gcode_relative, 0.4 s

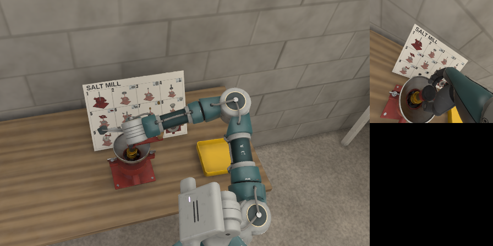R 571 -106 1006, 1 1 -100, 81 -58 0, 47, tips 15 16 124, 24 77 125, 6 78 125, -10 40 66, -21 39 59. Base. Camera -87 302 2153, 42 -43 -80, -61 -78 10

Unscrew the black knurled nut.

G91 G1 X-0.2 Y0.3 Z0.0 A0.2 B-0.1 C-33.0 S34.0
M100 (thumb) 0.2 5.7 0.0
M100 (index) -0.1 -7.4 -0.1
M100 (middle) 0.0 -7.9 -0.1
